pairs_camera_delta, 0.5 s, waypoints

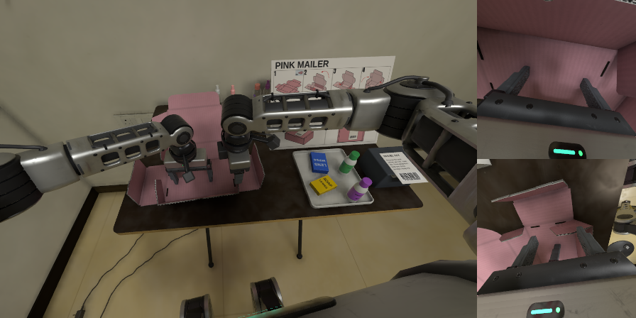R -8 23 531, -3 51 86, 17 85 -50, 76. L -146 64 596, 0 63 78, -100 7 -6, 100. Base. Head -12 50. Camera 512, 0 -65 -76

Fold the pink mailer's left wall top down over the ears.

R: position x=-4 y=-19 z=+25 rotation rx=+6.0 ry=-0.7 rz=+0.4 grip=-10 | L: position x=-1 y=+15 z=+10 rotation rx=-0.7 ry=+0.1 rz=-0.1 | base forward=+0 left=+0 turn_left=+0.0
